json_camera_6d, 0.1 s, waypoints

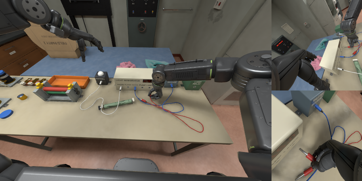R 101 35 603, -57 49 66, 82 43 38, 8, tips 12 26 104, 19 49 105, 5 45 105, -9 35 47, -18 35 43. L -197 -167 419, 8 63 78, -65 62 -44, 81, tips 13 10 103, 18 -89 104, 3 -90 105, -11 -90 102, -24 -88 86. Base. Camera 521, 0 -66 -75
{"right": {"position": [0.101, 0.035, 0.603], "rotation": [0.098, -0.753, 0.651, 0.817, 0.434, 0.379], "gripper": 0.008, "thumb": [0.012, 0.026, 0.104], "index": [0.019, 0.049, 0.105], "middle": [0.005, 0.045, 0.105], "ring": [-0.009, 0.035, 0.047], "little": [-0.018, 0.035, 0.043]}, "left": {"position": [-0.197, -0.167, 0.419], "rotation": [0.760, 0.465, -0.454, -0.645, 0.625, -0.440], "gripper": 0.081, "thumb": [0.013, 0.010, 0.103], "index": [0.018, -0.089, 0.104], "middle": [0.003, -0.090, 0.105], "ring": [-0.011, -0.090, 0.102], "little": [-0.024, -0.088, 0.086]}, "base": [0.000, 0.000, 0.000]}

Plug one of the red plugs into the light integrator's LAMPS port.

{"right": {"position": [0.101, 0.025, 0.613], "rotation": [0.116, -0.747, 0.654, 0.816, 0.448, 0.367], "gripper": 0.000, "thumb": [0.014, 0.042, 0.099], "index": [0.019, 0.042, 0.103], "middle": [0.005, 0.038, 0.102], "ring": [-0.008, 0.035, 0.047], "little": [-0.018, 0.034, 0.044]}, "left": {"position": [-0.197, -0.167, 0.419], "rotation": [0.760, 0.465, -0.454, -0.645, 0.625, -0.440], "gripper": 0.081, "thumb": [0.013, 0.010, 0.103], "index": [0.018, -0.089, 0.104], "middle": [0.003, -0.090, 0.105], "ring": [-0.011, -0.090, 0.102], "little": [-0.024, -0.088, 0.086]}, "base": [0.000, 0.000, 0.000]}
